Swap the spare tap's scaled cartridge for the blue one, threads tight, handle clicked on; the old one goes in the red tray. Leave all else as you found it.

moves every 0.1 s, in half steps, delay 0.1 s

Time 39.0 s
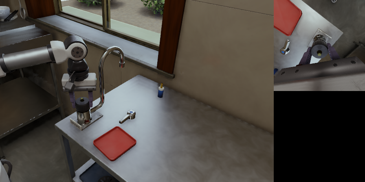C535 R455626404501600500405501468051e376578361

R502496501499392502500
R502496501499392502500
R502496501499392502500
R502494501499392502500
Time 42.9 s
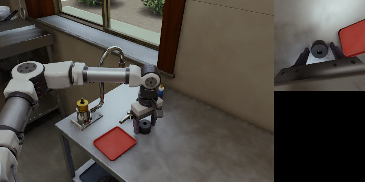C535 R515643394500600500418500442071e424585383

R498450499
R487438502500506500500
R474442505500518500490
R448446507500538500500
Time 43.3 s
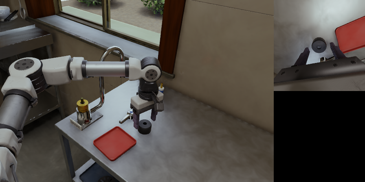C535 R512632395500600500415500447071e422580382

R426450509500558500500
R413456511498572499500
R409460512498578501500
R408464514499580502500e425486471
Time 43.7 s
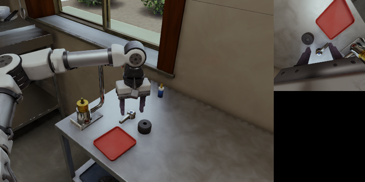C535 R497623397501600500401501487061e407579378

R408468514500580500500e425478465
R407470511500580500500e426482461
R404472513499578502500e428478455
R404474513499578502500e432490456
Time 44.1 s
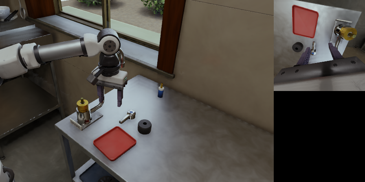C535 R477616400501600500410500544061e390575370

R409476512498574499500
R419486511498558499500
R434494509499538502500
R463498505501518502500
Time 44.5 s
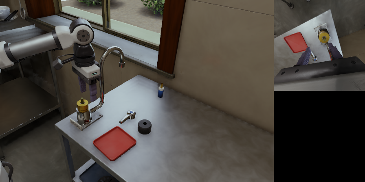C535 R458612403501600500441501581061e379578363

R487498502500506500500
hold
hold
R502522501
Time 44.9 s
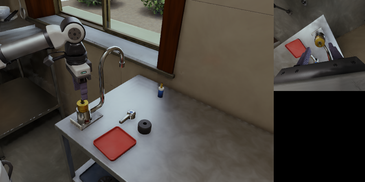C535 R455612403501600500445500584061e378578362

R501542502
R501548502
R499544502
R499540502
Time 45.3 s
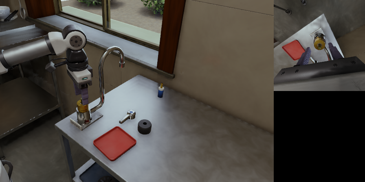C535 R455620404500600500445500583061e377583363

R500534500499500502500
R500520500
hold
hold
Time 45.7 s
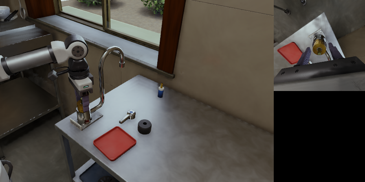C535 R455626404500600500445500583061e376585363

R500500500500500500460
R500500500500500500460
R500500500500500500460
hold
R500500500500500500460
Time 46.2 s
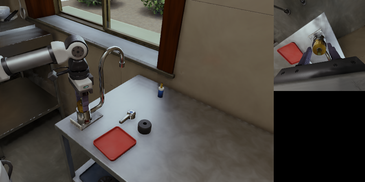C535 R455626404500600500445500583041e376585363

R500500500502500501460
hold
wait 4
R500500500502456501500
R500500500502412501500
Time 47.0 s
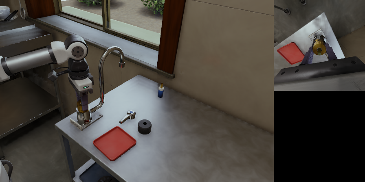C535 R455626404500600500442500582041e376584363

R500500500502392501500
R500500500502392501500
R499500502501392502500
R499500502501392502500
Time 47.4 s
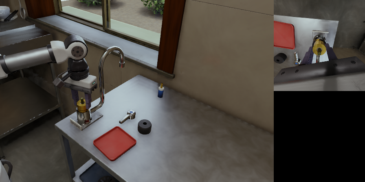C535 R455625404501600499400501507041e376580361

R498500501501392502500e501464490
R498500501501392502500
R498500501501392502500
R498500501501392504500
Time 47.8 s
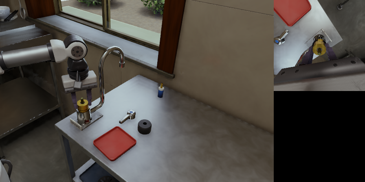C535 R455625404501600500419501441041e376573359

R498498501501392504500
R498498501499392504500
R498498501499390502500e502492499
R498498501499390502500
